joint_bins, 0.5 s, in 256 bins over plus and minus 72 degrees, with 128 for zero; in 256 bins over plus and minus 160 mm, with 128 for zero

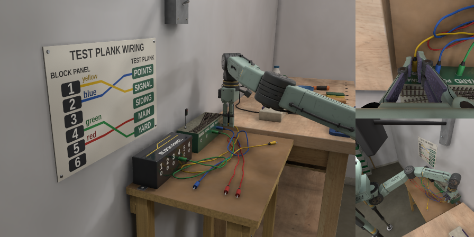R joints -8 108 93 66 -108 -95 -59, 788 -269 913, -1 0 -100, -3 100 0, 10. Torso joints 588. Base. Camera 409 970 1304, 43 -86 -28, -90 -44 0

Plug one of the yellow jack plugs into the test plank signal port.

129 127 128 124 130 129 130 0 128 128 128 128
